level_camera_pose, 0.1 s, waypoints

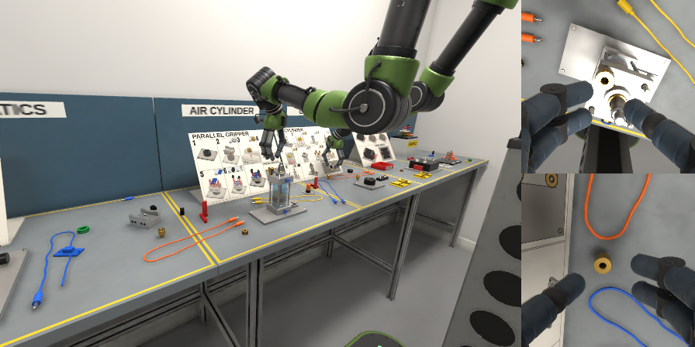R 390 302 1207, 0 100 0, 74 0 -67, 34, tips 0 -26 145, 12 25 146, -12 25 146. L 50 169 789, -1 100 0, 66 0 75, 23, tips 0 20 145, 12 -20 147, -12 -19 147. Base. Camera 388, 1 29 96, 100 -3 0
R598576552500600500574500433034t500500500i500500500m500500500 L512542447499600500566500575023t500500500i500500500m500500500 B500500500

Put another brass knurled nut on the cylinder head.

R595581552500600501558501418034 L512542447500600500565500576022m500500499
